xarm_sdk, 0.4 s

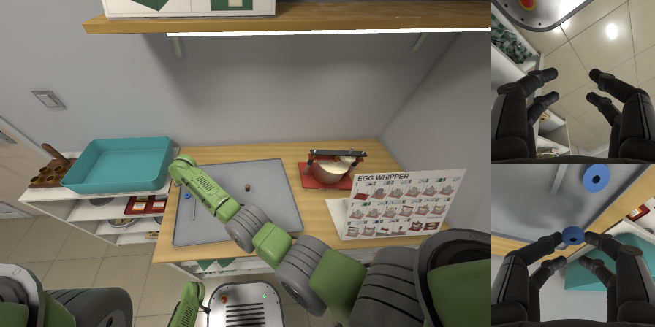R 605 260 939, 45 29 -84, -53 85 0, 24, tips 19 -19 147, 18 21 146, -18 15 145, -18 -17 145. L 130 256 546, -9 24 -97, -83 51 21, 40, tips 18 28 147, 18 -28 147, -18 -28 147, -18 28 147. Base. Camera 108 -3 1620, 64 -4 -77, -7 -100 0
right.set_servo_cartesian([604.7, 259.6, 938.6, -179.9, 32.5, -147.6])
right.set_gripper_position(162)
right.move_thumb(18.5, -19.3, 146.6)
right.move_index(18.4, 20.8, 146.5)
right.move_middle(-18.4, 15.1, 145.0)
right.move_ring(-18.4, -17.3, 145.2)
left.set_servo_cartesian([129.7, 255.8, 545.7, 167.9, 8.7, -123.3])
left.set_gripper_position(269)
left.move_thumb(18.4, 28.1, 146.7)
left.move_index(18.4, -27.8, 146.5)
left.move_middle(-18.4, -27.8, 146.5)
left.move_ring(-18.4, 27.7, 146.5)
base.move(0.0, 0.0, 0.0)

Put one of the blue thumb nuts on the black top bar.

right.set_servo_cartesian([604.9, 261.6, 938.1, -179.9, 32.4, -147.6])
right.set_gripper_position(61)
right.move_thumb(18.5, -15.8, 145.4)
right.move_index(18.4, 14.7, 144.7)
right.move_middle(-18.4, 14.6, 144.7)
right.move_ring(-18.4, -17.5, 145.1)
left.set_servo_cartesian([129.8, 257.1, 545.2, 167.9, 8.6, -123.3])
left.set_gripper_position(267)
left.move_index(18.4, -27.6, 146.7)
left.move_middle(-18.4, -27.6, 146.7)
left.move_ring(-18.4, 28.3, 146.7)
base.move(0.0, -9.9, -0.1)
